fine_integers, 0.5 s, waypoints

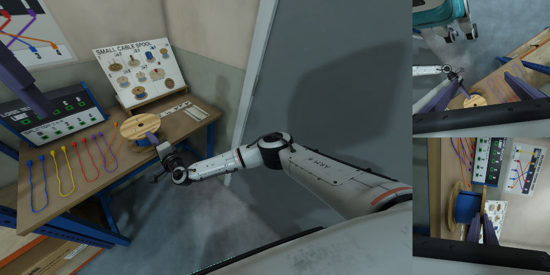R 624 100 94, 90 43 0, 0 0 100, 9. L 380 231 404, 0 0 -100, 0 100 0, 128. Base. Camera 147 -22 519, 67 -19 -72, -28 -96 0
62357,9979,9355,9671,15233,15300,867,37998,23080,40445,-5,31414,-2,12800,0,0,0

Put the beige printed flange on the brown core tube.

61706,9700,9346,9679,15231,15302,1867,38004,23080,40447,-5,31415,-3,12800,17,15,2
